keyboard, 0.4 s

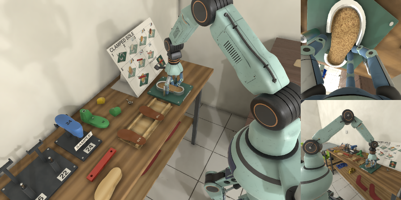R 77 771 940, 0 100 0, 58 0 81, 45, tips 0 -71 147, 9 5 147, -10 3 147. Base. Camera 801, -5 68 73, 100 7 0

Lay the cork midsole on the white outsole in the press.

> a1 r70 s1 thumb 0 -1 0
